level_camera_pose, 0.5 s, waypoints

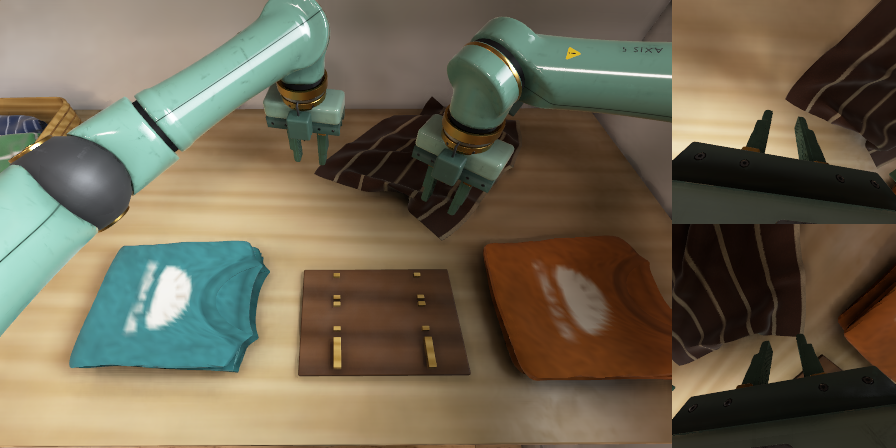R 163 391 327, 0 100 1, 80 0 -61, 35. L -44 393 428, 1 100 7, 98 0 -19, 33. Base. Head 0 54. Camera 1237, 0 81 58, 100 0 0
R541598332500600501580500439035 L489598357501600507598500481033 B500500500 E500500

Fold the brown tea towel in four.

R542607330500600500572500431035 L494608359502600505595500470033
